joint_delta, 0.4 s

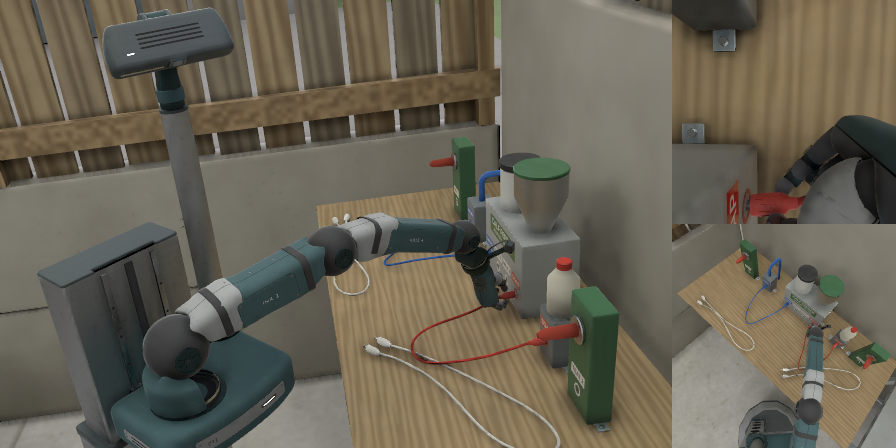R joints -76 73 39 45 162, 260 783 879, 2 87 -50, 14 -49 -86, 5, tips 10 38 121, 14 71 126, 6 45 64. Torso joints 624. Base. Camera 998 -510 1780, -64 64 -42, 74 67 -11

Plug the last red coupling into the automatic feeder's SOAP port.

R499480548454500507t505490503i500496499m500499507 B500500500
